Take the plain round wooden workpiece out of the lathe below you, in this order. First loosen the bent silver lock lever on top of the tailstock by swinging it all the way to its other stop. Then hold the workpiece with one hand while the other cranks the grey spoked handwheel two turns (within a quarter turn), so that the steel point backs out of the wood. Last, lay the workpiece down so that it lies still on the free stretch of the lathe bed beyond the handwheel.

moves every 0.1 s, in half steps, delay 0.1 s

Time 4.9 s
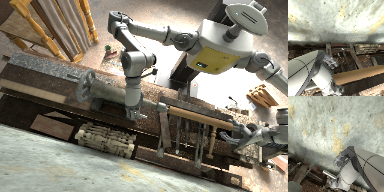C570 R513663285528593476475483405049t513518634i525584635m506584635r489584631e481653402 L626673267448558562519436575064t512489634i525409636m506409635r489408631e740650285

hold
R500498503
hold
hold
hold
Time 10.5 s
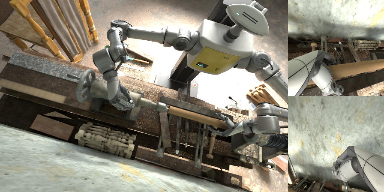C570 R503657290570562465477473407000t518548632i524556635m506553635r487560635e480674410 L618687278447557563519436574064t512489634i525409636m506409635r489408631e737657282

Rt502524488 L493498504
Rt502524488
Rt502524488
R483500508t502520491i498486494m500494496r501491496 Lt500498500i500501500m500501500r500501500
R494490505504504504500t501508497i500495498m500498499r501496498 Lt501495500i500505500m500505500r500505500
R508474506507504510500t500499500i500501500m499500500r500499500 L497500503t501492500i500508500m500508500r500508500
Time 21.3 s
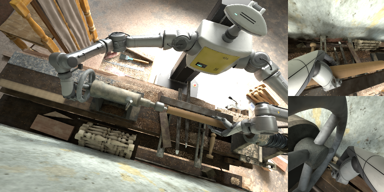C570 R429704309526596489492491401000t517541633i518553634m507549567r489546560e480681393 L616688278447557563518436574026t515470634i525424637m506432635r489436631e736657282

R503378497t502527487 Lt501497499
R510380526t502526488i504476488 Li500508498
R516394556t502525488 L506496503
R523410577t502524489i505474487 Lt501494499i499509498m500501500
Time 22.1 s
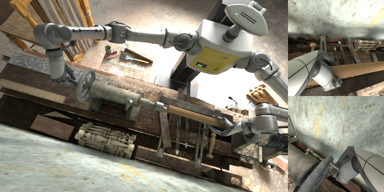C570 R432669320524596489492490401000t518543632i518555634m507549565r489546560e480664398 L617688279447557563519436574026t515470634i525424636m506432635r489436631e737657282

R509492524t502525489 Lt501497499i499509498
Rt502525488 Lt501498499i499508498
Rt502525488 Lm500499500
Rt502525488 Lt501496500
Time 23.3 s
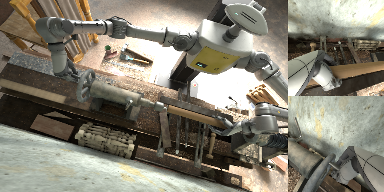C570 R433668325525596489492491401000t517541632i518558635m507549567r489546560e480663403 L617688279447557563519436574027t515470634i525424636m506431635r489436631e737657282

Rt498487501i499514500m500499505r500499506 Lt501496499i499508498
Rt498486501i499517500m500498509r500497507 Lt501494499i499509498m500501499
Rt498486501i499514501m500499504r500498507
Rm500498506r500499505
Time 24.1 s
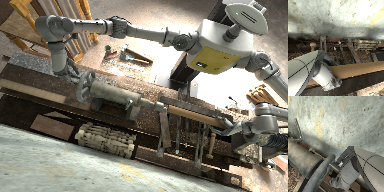C570 R433667325525596489492491401025t514521634i516579636m507545575r489543571e480662403 L617688279447557563519436574026t515470634i525424636m506431635r489436631e736657282

Rm500502508 Lt501495499
R500494503 Li499510498
R497480506m500503508
R494456508m500504506
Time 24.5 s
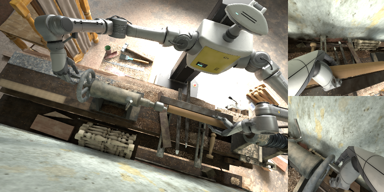C570 R433666325525596489492491401026t514521634i516580636m507546582r489543572e480662403 L617688278447557563519436574026t515470634i525424636m506431635r489436631e736657282

R495432513m500501500 Lt501496499
R501420516m500500497 Lt501496499
R504420519m500498496
R504434516m500499497 Lt501495499
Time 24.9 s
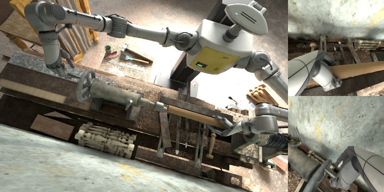C570 R431653327525596489492491401027t514521634i516580636m507548583r489543572e481654397 L617688278447557563519436574026t515470634i525424636m506431635r489436631e737657282

R505450512
R507472507
hold
hold
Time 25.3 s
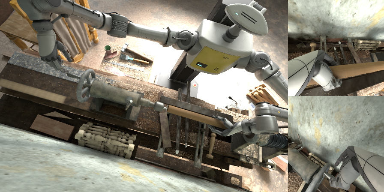C570 R431644329525596489492491401026t514521634i516580636m507547581r489543572e482647392 L617688278447557563519436574026t515470634i525424636m506431634r489436631e737657282

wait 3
R504496502
R507496502
hold
hold
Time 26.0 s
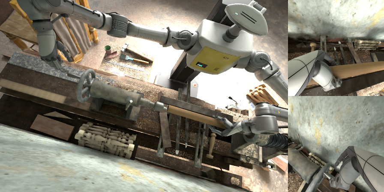C570 R432644329525596489492491401026t514521634i516580636m507547581r489543572e482647392 L617688278447557563519436574026t515470634i525424636m506431634r489436631e737657282

hold
Ri500501500
Rt499495501i501508501m499501505r500499503
Rt497484502i503518502m498509531r500497519
Rt496477500i505525500m498538549r498520548
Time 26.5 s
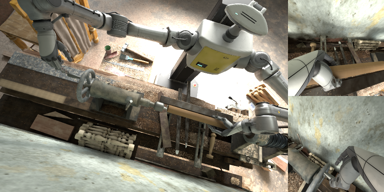C570 R432644329525596489492491401033t513518635i517586636m506547585r489542574e482647392 L617688278447557563519436574026t515470634i525424636m506431634r489436631e737657282

Rt496477498i506522498m500562543r497557554
Rt498484497i506513497m502553520r499570534
Rm502524503r502542509
Rm501508500r502517498
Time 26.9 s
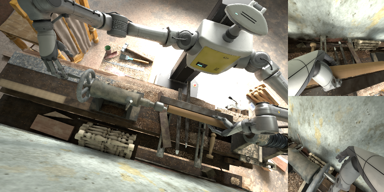C570 R432644329525596489492491401102t509491633i525609636m506609635r488607633e482647392 L617688278447557563519436574026t515470634i525424636m506431634r489436631e737657282

Rt500499500r501507499
Rt501504501i500502499m500499500r500501499 L500492500t502489498i499513497m500501500
Rt501507502i500503499m500499500 L493484501t503479494i499519495m500504499
Rt500511502i500501500m500498500 L489464500t504470489i498525492m500507498
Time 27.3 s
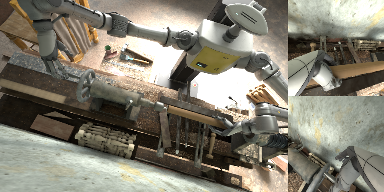C570 R432644329525596489492491401100t509492633i525606637m507610636r489610631e482648392 L617687278447557563519436574025t515469634i525424636m506432635r489436631e736657282

Rt500501500i500504499 L487438498t504471490
R508494503499500501500t499500500i500504499m500500499 L483416497503498503500t502478491i497522492m500505498r500501500
R520484504493498504500t499504500i500499500m500498500 L473404503507494504500t500488496i498518494m500503499
R535472503488496508500t500497499i500501500m500499500 L463400510508492506500t499490497e458452490
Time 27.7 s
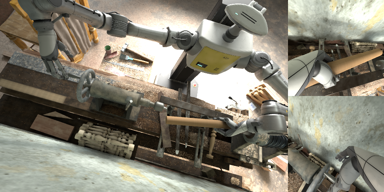C570 R432644329524596489492490401097t510496634i525610636m507609635r489609631e482648393 L613674278446556563518434573000t518453629i523435633m506439632r489436631e732652281

R551462502481496512500i500501499 L454402515510492507500t499489496e455454490
R562454499477494513500i500500499 L450408520511490509500t499487495
R571452497474494513500 L447410522512488510500t499486494
R575454496473494515500 L443414524512488510500t499486495
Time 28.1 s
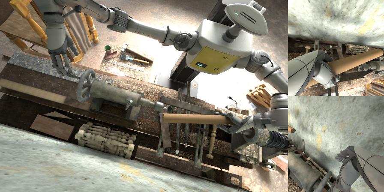C570 R442636328516596476497477403098t509494633i525608635m507608635r489609631e481651404 L602654281440549563516430569002t518456631i524435634m506440632r489437631e723642279

R577460494473492515500 L434422523512488510500t499487495
R575462493471492513500e493554498 L425432529512488510500t498487495
R575466490473492512500e496552496 L418444533512488510500t498487495
R577468488473492515500 L412456535510488510500t498487495
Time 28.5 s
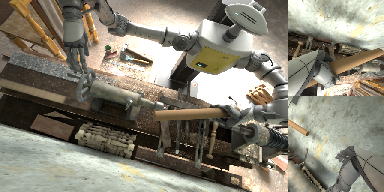C570 R457627326507591458505458409099t509494633i525608635m507608635r489609631e480662407 L586638286432539562514424563001t518455631i524436634m506440632r489437631e710634277

R578472487473492515500 L410468535510488510500t498487495
R578474484473492515500 L405480536511488509500t497487495
R580478480474492513500 L403490536511490509500t497487495
R580480480474494513500 L401496538510490510500t497486495i498517494m500502500r500502500
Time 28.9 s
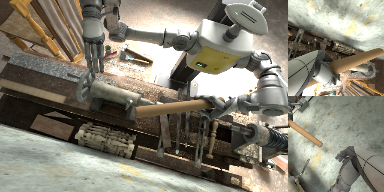C570 R472622322499582442515443419099t509494633i525608635m507608635r489609631e480672405 L566632293426531559513420558001t518455631i524436634m506440632r489437631e693628276

R581484479473492515500 L404500538510490510500t497486495e419490510
R581486479473492515500 L404500538508488509500t497486495e417490514
R580486477473492515500 L404500538508488509500t496486495i499516494m500501500r500501500e415496517
R579486476473492515500 L401500538508490509500t496488495r500502500e412500520
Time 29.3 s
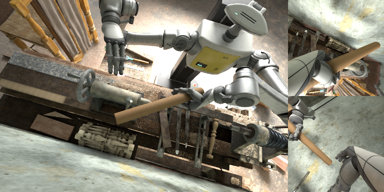C570 R488618316494569428525431432099t509494633i525608635m507608635r489609631e480680401 L544632301420523556513416553000t518452630i523441632m506442632r489439631e675626278

R579488476474492513500 L403500536508490509500t495488495i500513495m500502499e411500525
R571488480477494513500 L411500534508490509500t495488495e418500527
R557490485480494511500 L430498530505492509500t495488495
R541492492487496507500 L453498520503494506500t494488495m500501500r500501500
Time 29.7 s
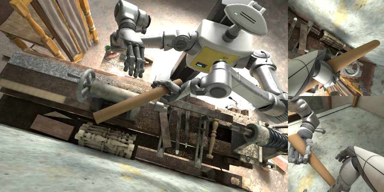C570 R503616311491555417535424446099t509494633i525608635m507608635r489609631e481686396 L524632308416515552514413547000t518452630i525441632m506443631r489440631e657625283

R523496495494498503500 L480498508t494488495
Lt494488495i497512496
L506496500498498504500t494488495
R503496503 Lt494488495i498513495m500502500
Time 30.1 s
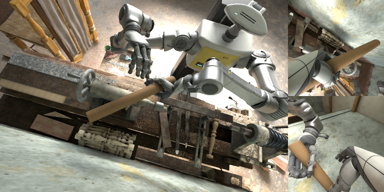C570 R507615310491551414537422450099t509494633i525608635m507608635r489609631e481688394 L519632309415514551514412546000t518452630i524441633m506443632r489441631e651625286

Lt493488495i499514494
Lt493488495
Lt493487495i498513495r500501500
L507496502t493487495
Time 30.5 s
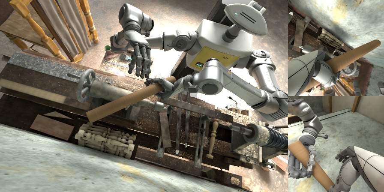C570 R507615310491551414537422450099t509494633i525608635m507608635r489609631e481688394 L519632309415513550514412546000t518452630i525442633m506444632r489441631e652625286

L511496500t493487495
Lt492487495
Lt492486495
Lt492486495
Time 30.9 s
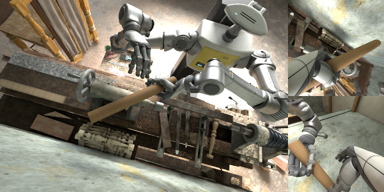C570 R507615310491551414537422450099t509494633i525608635m507608635r489609631e481688394 L520632309415513550514413546000t518453631i525442633m506444632r489442631e652625285

Lt492486494
Rt500502500i500498500m500499500r500498500 Lt492486494
R506506489501498499500t501506500i500494500m500496500r500495500 L504496502t491487494
R507518472502498496500t501506500i500494500m500495500r500494500 Lt491487495
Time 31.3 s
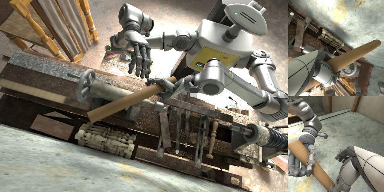C570 R507615310491551414537422450096t510495633i525607635m507608635r489608631e481688394 L520632309415513550514413546000t518452630i525441633m506444632r489442631e652625285

R506532451503498494500t501506500i500494500m500495500r500494500 Lt491487495
R506540437503498494500t501506500i500494500m500495500r500494500 Lt491487495
R506538442502498496500t501506500i500494500m500495500r500494500 Lt491487494
R504528458t501506500i500494500m500495500r500494500 L503496503497500503500t491487494
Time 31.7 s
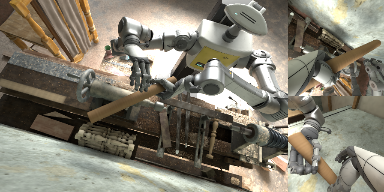C570 R508623298495553416535422448080t511503633i524598635m506601635r489599631e482691392 L520632309415513550514413546000t518453631i525441633m506444632r489442631e652625285

R504516472t501506500i500494500m500495500r500494500 Lt491487495
R502512479t501506500i500494500m500495500r500495500 Lt491487495
R502508485t501505500i500494500m500495500r500495500 Lt491487495
R503506489t501505500i500495500m500495500r500495500 Lt491486494
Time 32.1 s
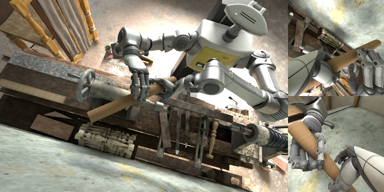C570 R507627292496553415535422449065t512511633i524590635m506594635r489592631e483694388 L520632309414513550515413547000t518453630i525442633m506444632r489442631e652625285

R503502494500500500500t501504500i500495500m500495500r500495500 Lt491486494
Rt501504500i500495500m500495500r500495500 Lt491487495
Rt501504501i500495500m500495500r500495500 Lt491487495
Rt501504501i500495500m500495500r500495500 Lt491487495
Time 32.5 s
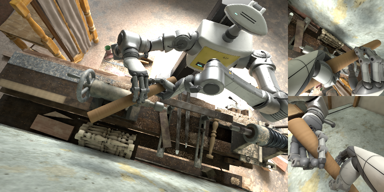C570 R507628291496553416535421449054t513516633i524583635m506588635r489585631e483694388 L520632309414513550514413547000t518453630i525442633m506444632r489442631e653625285

Rt501503500i500496500m500495500r500495500 Lt491486494
Rt501504500i500496500m500495500r500495500 Lt491486494
Rt501504500i500496500m500495500r500495500 Lt491486494
Rt501504500i500496500m500495500r500495500 Lt491487495
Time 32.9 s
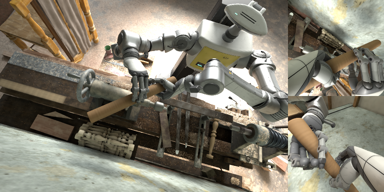C570 R507628291496553415535421449043t514521634i524578635m506581635r489579631e483694388 L520632309414513550514413547000t518452630i525442633m506444632r489442631e653625285

Rt501504500i500496500m500495500r500496500 Lt491487495
Rt500499500i500499500m500495500r500496500 Lt491487495
R504498502t500499500i500501500m500495500r500495500 Lt491486494
Rt501509498i500496499m500498499r500499500 L504496502t491486494
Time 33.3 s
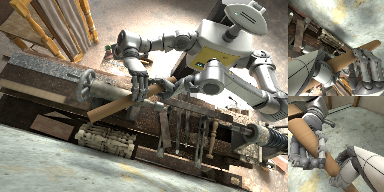C570 R507627291496553415535421449038t514521634i524575635m506576636r489574631e483694388 L520632309415513550514413547000t518453630i525442633m506444632r489442631e652625285

Rt502522495i499490497m500497498r500498500 Lt491486494
Rt503531491i499485496m500494497r500497499 Lt491487495
Rt503529492m500492497r500495499 Lt491487495
Rt502528492 Lt491487494
Rt502528492 L503498503500500500500t495489496i498511496
Rt502528492 Lt496495499i499505499
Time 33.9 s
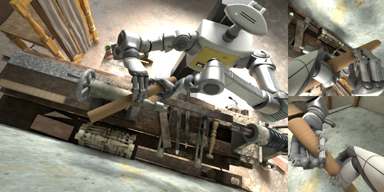C570 R508628291496553415535421449034t514524634i525574635m507576635r489574631e483694388 L520632309415513550514412546000t518452630i525441633m506444632r489442631e652625285

Rt502528492 Lt500501500i500499500m500499500
Rt502528492 Lr500499500
Rt502528492 Lt500500499m500498500r500498500
Rt502528492 Li500500499r500498500
Rt502528492m500493498 Lt500502500i500499500m500497500r500497500
Rt502528492 Lt499508502i500493501m500492501r500493500
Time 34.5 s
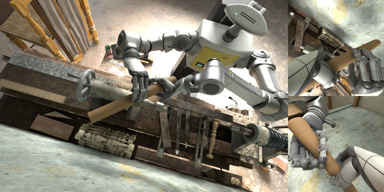C570 R508628290496553415535422449034t514524634i525573635m507575635r489574631e483694388 L520632309415513550514413546000t518455630i525439633m506443632r489440631e652625285

Rt502528492 Lt497517503i501485502m500486502r500492499
Rt502528492 L504498502t496520503i500483502m500485503r500488500
Rt502528492 Lt497517502i500486501m500485502r500484500
R503496503t502528492 Lt498513501i499489501m500487501r500485501
